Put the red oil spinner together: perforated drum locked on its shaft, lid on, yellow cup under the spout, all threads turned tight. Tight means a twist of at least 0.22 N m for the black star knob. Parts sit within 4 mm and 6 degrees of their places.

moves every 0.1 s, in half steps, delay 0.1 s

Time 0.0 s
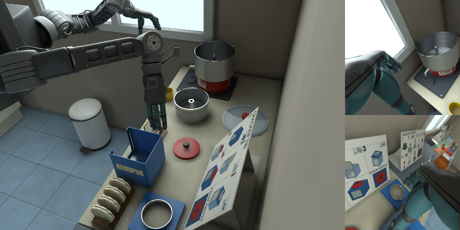C542 R482649416509599508496509400096t515488623i521606624m504606625r487607622e397590397 L463645558515599498426510433096t515512623i521394624m504394625r487393622e379644597

hold
R500494500 L500494500
R500482500e500482500 L500482500e500482500
R500464500e500464500 L500464500e500464500
R500452500e500454500 L500452500e503454501
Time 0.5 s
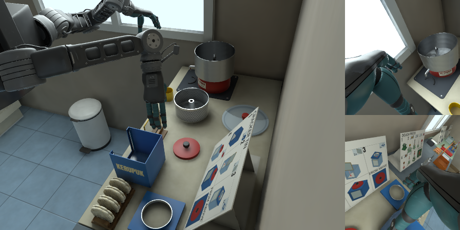C542 R481646416509599508496509400096t515488623i521606624m504606625r487607622e397589397 L463642558515599498426510433096t515512623i521394624m504394625r487393622e379642597

R500452500e500456500 L500452500e504456500
R500454500e500456500 L500454500e503458501
R500456500e500458500 L500458500e500458500
R500462500e500460500 L500464500e497460499
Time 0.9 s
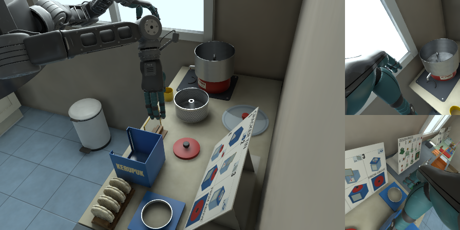C542 R481636416509599508496509400096t515488623i521606624m504606625r487607622e397579397 L463632558515599498426510433096t515512623i521394624m504394625r487393622e380633597

R500476500e502468499 L500474500e493466500
L500490500
R500500500
hold
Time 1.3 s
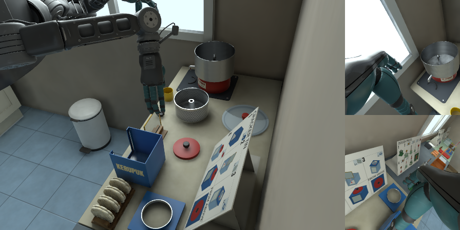C542 R482632416509599508496509400096t515488623i521606624m504606625r487607622e397572397 L463628558515599498426510433096t515512623i521394624m504394625r487393622e379626597

hold
hold
B500500498
B500500489
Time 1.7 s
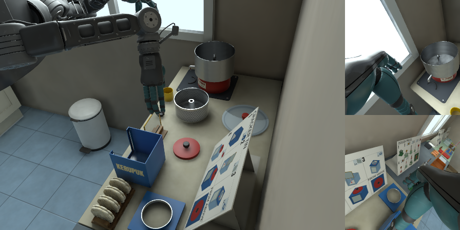C542 R482631416509599508496509400096t515488623i521606624m504606625r487607622e397573397 L463628558515599498426510433096t515512623i521394624m504394625r487393622e379626597

B500500475
B500500460
B500500448
B500500438
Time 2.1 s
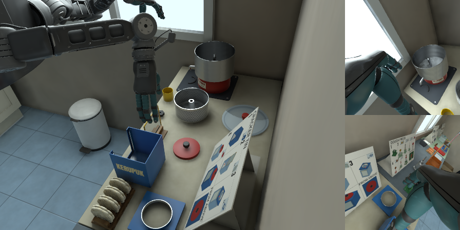C542 R476631403510599508487509401096t515488623i521606624m504606625r487607622e392573393 L471628546515599496421510440096t515512623i521394624m504394625r487393622e387626594

B500500431
B500500426
B500500426
B500500428
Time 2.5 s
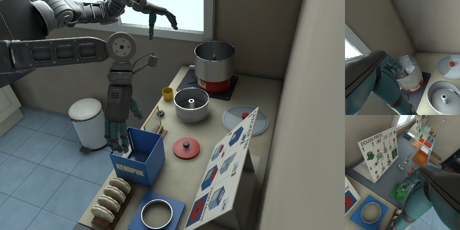C542 R460631375511599506467509406096t515488623i521606624m504606625r487607622e375573383 L483628516514599494410510458096t515512623i521394624m504394625r487393622e411626581

B500500434
B500500443
B500500455
B500500468
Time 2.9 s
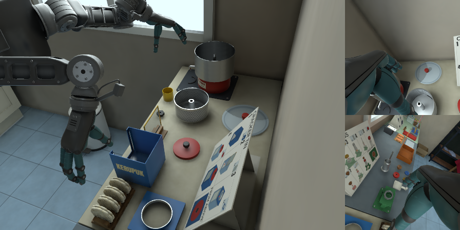C542 R440631354512599503451509414096t515488623i521606624m504606625r487607622e358573377 L489628488512599491404510475096t515512623i521394624m504394625r487393622e431626564

B500500482
hold
hold
hold
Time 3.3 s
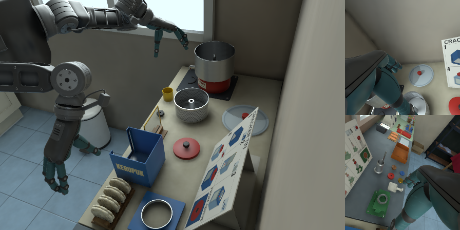C542 R435631349512599503447509416096t515488623i521606624m504606625r487607622e352573375 L490628481512599490403510480096t515512623i521394624m504394625r487393622e437626558

hold
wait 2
Li501500500r500508501
Li502500500m501500500r500538496
Lm502500500r502562471
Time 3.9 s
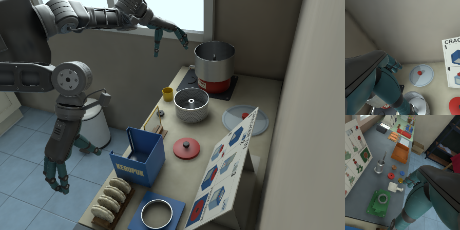C542 R435631349512599503447509416096t515488623i521606624m504606625r487607622e352573376 L490628481512599490403510479096t515512623i521394624m504394625r487395622e437626558

Li502500500r503552451
Lr503524452
Lr501504478
Lr500501493
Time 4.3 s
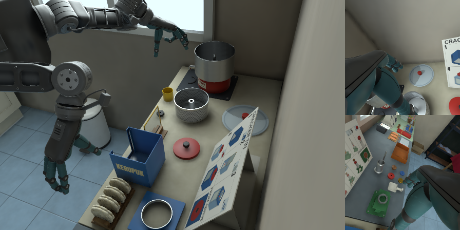C542 R435631349512599503447509416096t515488623i521606624m504606625r487607622e352573376 L490628481512599490403510479096t515512623i524395624m506394625r490460575e437626558

Lr500500497
L506510501500496500500t500489501i500515501m500512500
L515526502499488503500t500488501r500499498
L525548503499480506500t500487501i500512500m500512500
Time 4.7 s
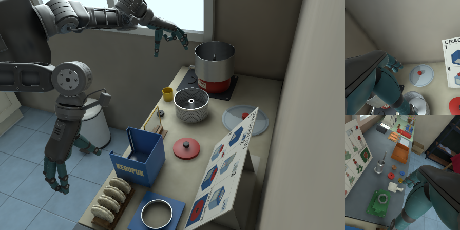C542 R435631349512599503447509416096t515488623i521606624m504606625r487607622e352573376 L490628481512599490403510478096t515509624i524399625m506397625r490460567e437626558

L534566505499472506500t500488500i500511500m500512500
L539578509499466506500t500488500i500512500m500512500
L539582514501464506500t500489500i500511500m500512500e514486496
L537584517501464506500t500490500i500505500m500506500e516484495
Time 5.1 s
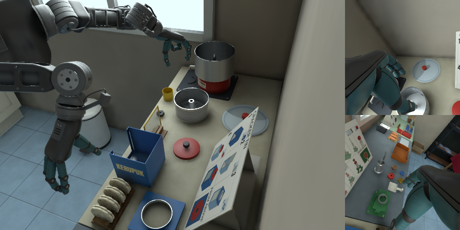C542 R435631349512599503447509416096t515488623i521606624m504606625r487607622e352573376 L497642482510599492409506460061t515492624i524418626m506414625r490460566e438626557

L531586521500464507500t500497500i500503500m500505500e513490494
L526586524499464506500t500497500m501504500
L522584529500464504500t500498500i500503500m500502500
L518584533501464506500t501487498i499507499m500506498r500500498
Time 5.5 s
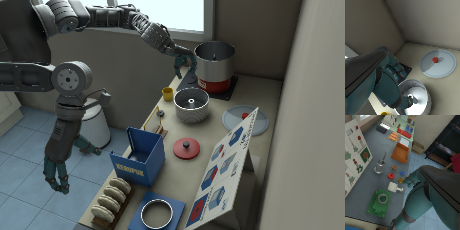C542 R435631349512599503447509416096t515488623i521606624m504606625r487607622e352573376 L504660487506600494422501437046t515484625i524424626m506423625r490460566e441624556

L515584536501464506500t500496499i500502499m500503499r500500499e508506490
L511584540502464503500t500502500i500497500m500499500r500500501e505508492
L506582544502464503500r500500501e499514494
L502580546503466505500m500498501
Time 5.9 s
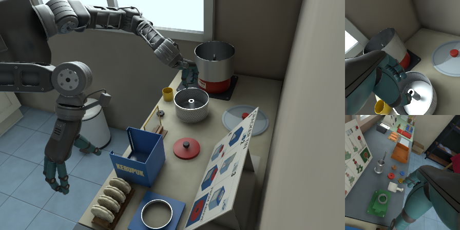C542 R435631349512599503447509416096t515488623i521606624m504606625r487607622e352573376 L507678495504600497442500419037t515479624i524427625m506426624r490460566e443625553

L499576545503468505500
L498562539502472503500
L497546530501478502500
L498528520501486502500
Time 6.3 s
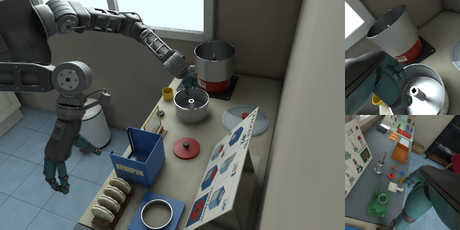C542 R435631349512599503447509416096t515488623i521606624m504606625r487607622e352573376 L507694504501600500463500407043t515482624i524424625m506424625r490460566e441630551

L500512507
hold
L500500500
hold
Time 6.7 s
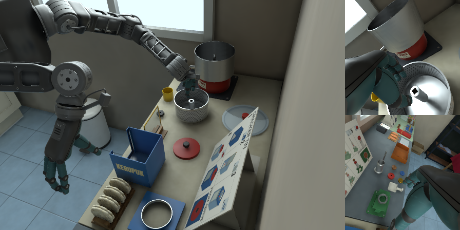C542 R435631349512599503447509416096t515488623i521606624m504606625r487607622e352573376 L507698506500600500469500405043t515482624i524424625m506424625r490460566e441632551

L500510500
L503528501
L504546500
L504554500e503514486
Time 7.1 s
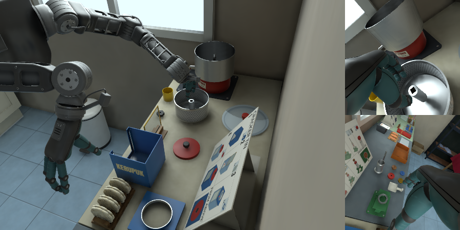C542 R435631349512599503447509416096t515488623i521606624m504606625r487607622e352573376 L507702507500600500468500405043t515482624i524424625m506424625r490460566e440633550

L502554499
L502548499
L500540500
L500532500
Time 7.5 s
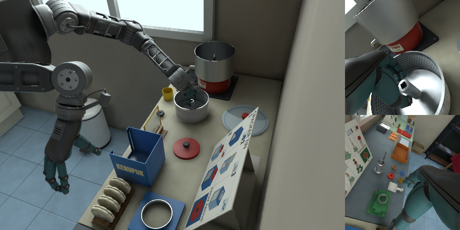C542 R435631349512599503447509416096t515488623i521606624m504606625r487607622e352573376 L507713506500600500468500405043t515482624i524424625m506424625r490460566e440637547

L500522500
hold
L500502500
hold
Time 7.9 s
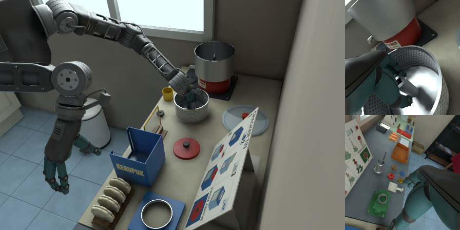C542 R435631349512599503447509416096t515488623i521606624m504606625r487607622e352573376 L507716506500600500468500405043t515482624i524424625m506424625r490460566e440639546

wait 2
Lt500494500i500506500m500506500
L500500500t500488500i500512500m500512500
L500502500t500488500i500512500m500512500
Lt500497499i500502499m500502499
Lt501487496i499506498m500506497r500500498
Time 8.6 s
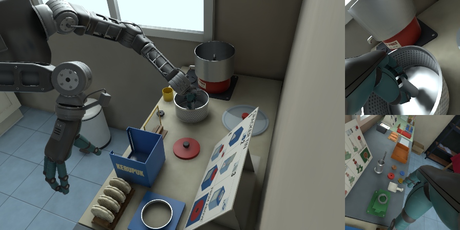C542 R435631349512599503447509416096t515488623i521606624m504606625r487607622e352573376 L508716506500600500468500405023t515472624i524434626m506434626r490460566e440639546

Lt502474491i498512496m500511495r500500497
Lt503470488i498516495m499514494r500500497
Lr500500497
Lt503470488i498517495m499515494r500500497
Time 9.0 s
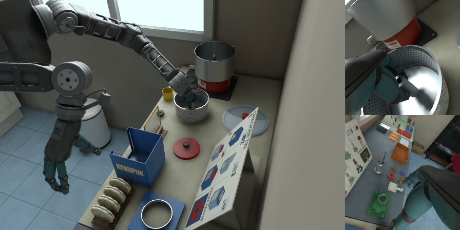C542 R435631349512599503447509416096t515488623i521606624m504606625r487607622e352573376 L507717506500600500468500405019t516470623i524435625m506436624r490460563e440639546

Lt503470487i497518494r500500497
Lt503469487r500500497
L500498500t503468486r500499497
Lm500515493
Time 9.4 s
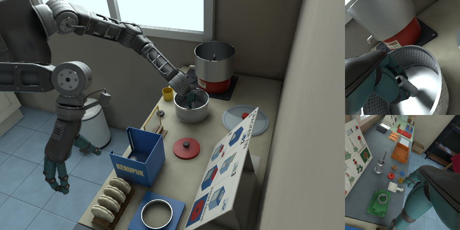C542 R435631349512599503447509416096t515488623i521606624m504606625r487607622e352573376 L507717506500600500468500405019t515469624i524435625m505437624r490460559e440639546

Lr500499498
Lr500499498
hold
L500494500
L501476502500504500500t504470487m501514494r500499500
L504452502500510500500
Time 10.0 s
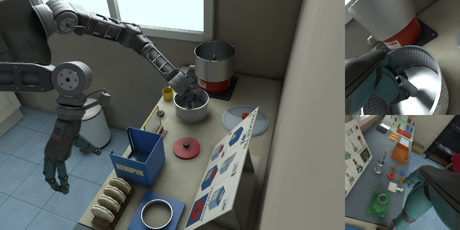C542 R435631349512599503447509416096t515488623i521606624m504606625r487607622e352573376 L507716506500600500468500405019t515469624i524435625m505437624r490458556e440639546

L509432506500520500500
L508420509500530500500t503471488i497517495e499438545
L506414510500536500500e492438547
L508414509500538500500t503472488i498516494e481454545
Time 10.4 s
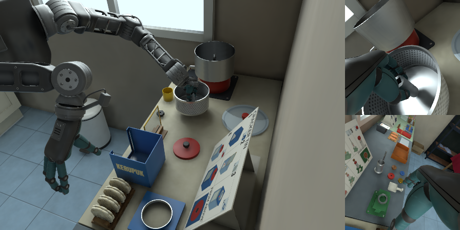C542 R435631349512599503447509416096t515488623i521606624m504606625r487607622e352573376 L508704508500600500456500410019t515469624i524435625m506436625r490457556e440630552

L508416509500538500500t503473489i498516494m499513494e469472540
L506414510500538500500t503474490i498515495
L509412511500538500500t503475490i497514495m500512494e452508529
L510414513500538500500e449530520
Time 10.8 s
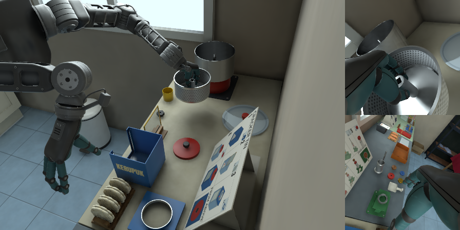C542 R435631349512599503447509416096t515488623i521606624m504606625r487607622e352572376 L509686510500600500432500427019t514469624i525435625m505436625r490457556e434624561

L509414515502538499500t503475491m500512495e453532512
L510416517502538499500
L515420524500538500500t504474490i497515495m499513494e469518507
L520424532500538500500e474518504
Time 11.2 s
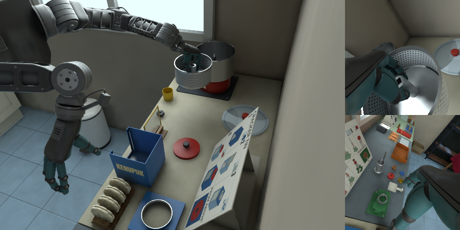C542 R434631349512599503447509416096t515488623i521606624m504606625r487607622e352572376 L511669512500600500414500448019t514470624i524435625m506436625r490457556e425628565

L525434541500538500500
L533444550500538500500
L539458560500538500500t504472489i498516494m500513494e489514497
L543470565500540500500e496518493
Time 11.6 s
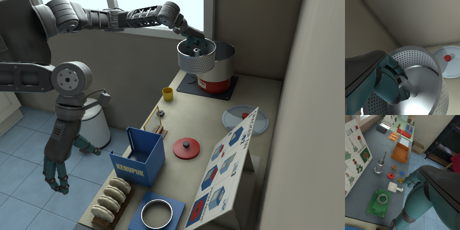C542 R435631349512599503447509416096t515488623i521606624m504606625r487607622e352573376 L518654523500600500403500477019t515470624i523435625m505437624r490457556e420632566

L544484567500540500500
L546490571502538499500
L546494571502538499500
L545498569500538500500
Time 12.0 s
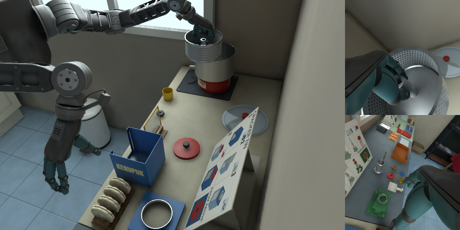C542 R435631349512599503447509416096t515488623i521606624m504606625r487607622e352573376 L526651535500600500400500502019t515470624i524435625m506437624r490457556e420632565

L545506569500540500500
L545512569502540499500
L540522562502538499500
L536528555502534499500
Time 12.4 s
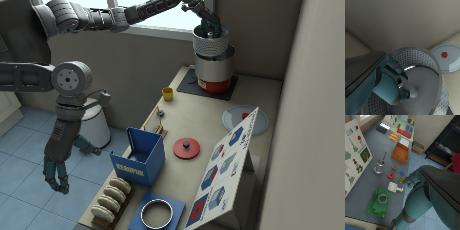C542 R435631349512599503447509416096t515488623i521606624m504606625r487607622e352573376 L535653550499600500405500530019t515470624i524435625m506437624r490457556e427629564

L528530542500528500500
L520524528500520500500
L508512514
L503502505502504499500
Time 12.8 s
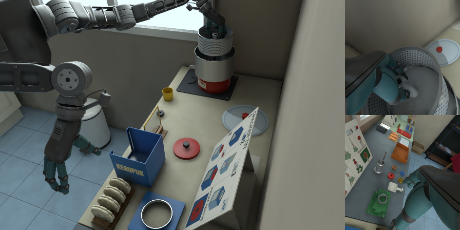C542 R435631349512599503447509416096t515488623i521606624m504606625r487607622e352573376 L541659559500600499413500549019t515470624i524435625m506437624r490457556e435625560

hold
hold
L500496500
hold
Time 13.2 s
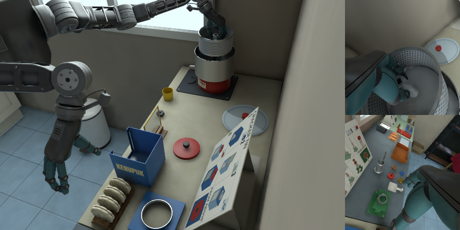C542 R435631349512599503447509416096t515488623i521606624m504606625r487607622e352573376 L541660560500600500414500551019t515470624i524435625m506437624r490457556e435625560

L500508504500498500500
L501528509e494502501
L500542512497498499500
L499544510497498499500
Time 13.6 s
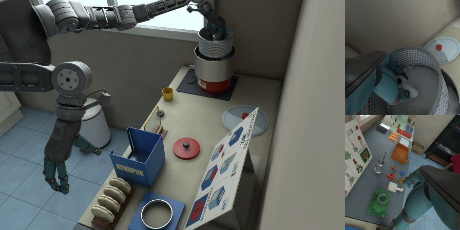C542 R435631349512599503447509416096t515488623i521606624m504606625r487607622e352573376 L541663561500600500413500550019t515470624i524435625m506437624r490457556e435625560

L500538504499498498500
L503530501499498498500
L503528501
L501530502
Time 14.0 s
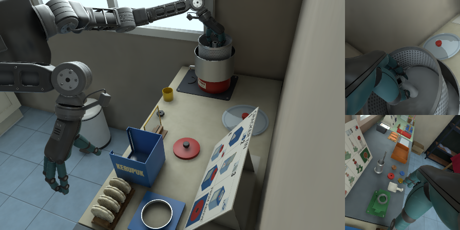C542 R434631349512599503447509416096t515488623i521606624m504606625r487607622e352573376 L541672562501600499413501549019t515470624i524435625m506437624r490457556e434628559

L500540500
L500550500
L501554502
L503548501
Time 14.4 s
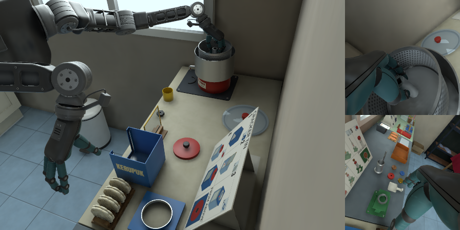C542 R435631349512599503447509416096t515488623i521606624m504606625r487607622e352573376 L541681562500600499413501549019t515470624i524435625m506437624r490457556e434631558

L503538501
L501528502
L501518502
hold
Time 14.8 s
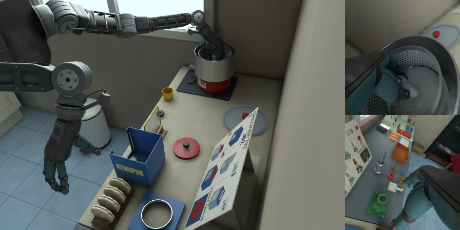C542 R435631349512599503447509416096t515488623i521606624m504606625r487607622e352573376 L541690562500600499413501549019t515470624i524435625m506437624r490457556e435633555

hold
L501498502
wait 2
L501500502t503478492i498513496m500510496
Lt501492498i499504499m500504499
Lt500501500i500499500m500499500
Lt500503500i500497500m500497500
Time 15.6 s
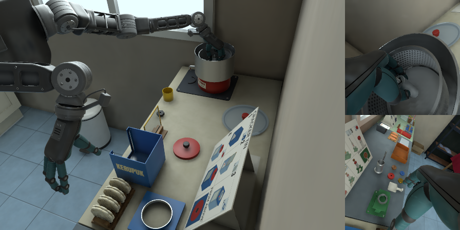C542 R435631349512599503447509416096t515488623i521606624m504606625r487607622e352573376 L541691562501600499413501549020t516470624i524435625m506437625r490457556e435633555

Lt500504500i500495500m500495500
Lt499515500i500485500m500484500r500502504
Li500489500m500487500r500503506
Lt500509500r500502507
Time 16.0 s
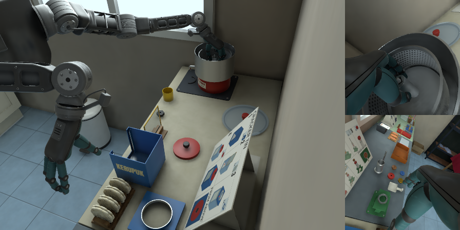C542 R435631349512599503447509416096t515488623i521606624m504606625r487607622e352573376 L541691562501600499413501549034t515477624i524427626m506429625r490458557e435633555

Lt500502500m501498500r500501506
hold
Lr500500502
hold
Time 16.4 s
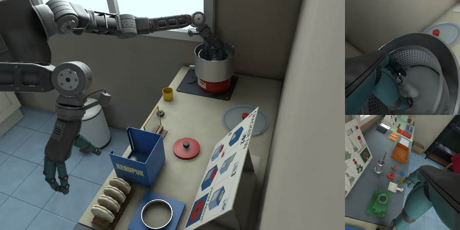C542 R435631349512599503447509416096t515488623i521606624m504606625r487607622e352573376 L541691562501600499413501549050t515486624i524421625m507421625r490460566e435633555

L500496500
L499476498
L496452498
L488430491e476484529
L474418481
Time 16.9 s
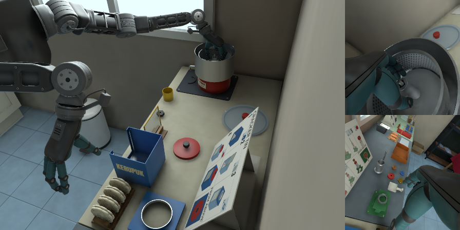C542 R435631349512599503447509416096t515488623i521606624m504606625r487607622e352573376 L541686562501600499413501549050t515486624i524421625m507421625r490460566e434633556

L455426464
L436442450
L423468439501500502500
L418486435
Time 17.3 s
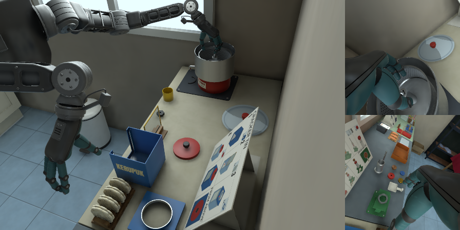C542 R435631349512599503447509416096t515488623i521606624m504606625r487607622e352573376 L532671555501600499413501549050t515486624i524421625m507421625r490460566e423633563

L419498433
L419502433e428520509
L419510433500500500500e429516506
L418516435
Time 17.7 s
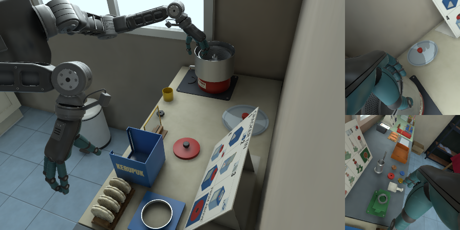C542 R435631349512599503447509416096t515488623i521606624m504606625r487607622e352573376 L515669541501600499413501548050t515486624i524421625m507421625r490460566e407638566

L420526434499500503500
L424534437
L428544441e435546467
L429552442500500500500e433550459
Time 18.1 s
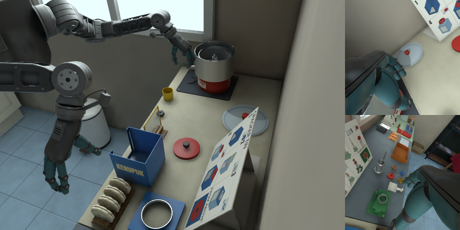C542 R435631349512599503447509416096t515488623i521606624m504606625r487607622e352573376 L498674527500600500412500548050t515486624i524421625m507421625r490460566e393642565

L433562445e434536465
L437568452
L444574455e444508481
L447578455e449504482
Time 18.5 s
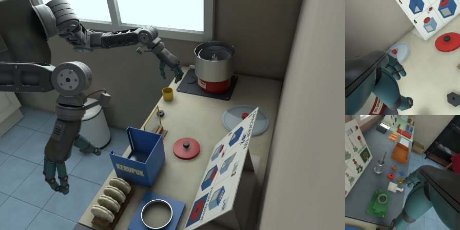C542 R435631349512599503447509416096t515488623i521606624m504606625r487607622e352573376 L483687515501600500412500548050t515486624i524421625m507421625r490460566e378651558

L450576460e453508477
L455572464
L464558473
L476540480
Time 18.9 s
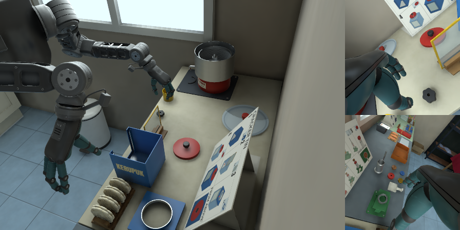C542 R435631349512599503447509416096t515488623i521606624m504606625r487607622e352573376 L472703506500600500413500549050t515486624i524421625m507421625r490460566e368652553

L489520490
hold
L500500500
hold
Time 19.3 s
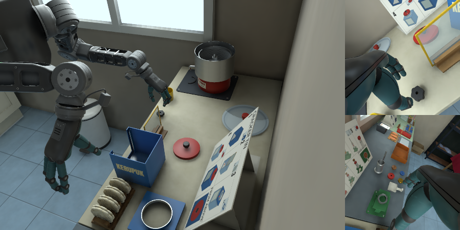C542 R435631349512599503447509416096t515488623i521606624m504606625r487607622e352573376 L469709503500600500413500549050t515486624i524421625m507421625r490460566e365653551

L500504500
L500524500
L499546498
L497558495e506502499
